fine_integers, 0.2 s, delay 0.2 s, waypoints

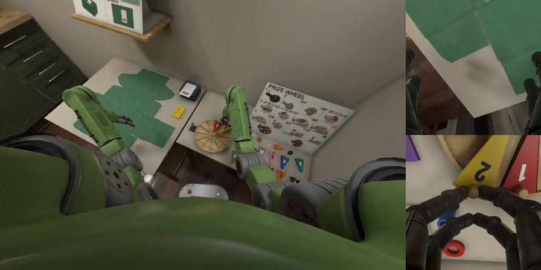R 534 -124 77, 5 -7 -100, 33 94 -5, 7, tips 19 -11 146, 18 12 146, -18 5 144, -18 -6 144. L 399 485 146, 0 0 -100, 64 -77 0, 126, tips 18 74 147, 18 -74 147, -18 -74 147, -18 74 147. Base. Camera 95 6 794, 43 3 -90, 8 -100 0
53388,-12366,7705,5148,30406,-923,655,1854,-1069,14636,1842,1186,14640,-1842,538,14408,-1842,-611,14384,39930,48547,14587,29521,10732,12,12610,1842,7400,14658,1842,-7407,14654,-1842,-7407,14654,-1842,7407,14654,0,0,0

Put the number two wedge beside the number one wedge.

54310,-11450,7197,5526,30185,-885,0,1858,-1,14189,1842,-405,13980,-1842,-339,13899,-1842,318,13978,39844,48516,14591,29532,10734,63,12610,1842,7402,14656,1842,-7410,14652,-1842,-7410,14652,-1842,7410,14652,-17,27,8
